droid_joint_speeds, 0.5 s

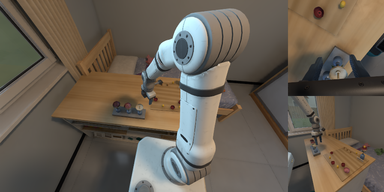R joints -30 19 125 0 35 80, 418 209 165, 0 0 -100, -77 -64 0, 61. Torso joints 533. Base. Camera -3 163 757, 60 11 -79, 17 -98 0

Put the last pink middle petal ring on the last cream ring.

[0.54, 0.09, 0.05, 0.00, -0.13, -0.51, 0.45, 0.000, 0.000, 0.000, 0.000]
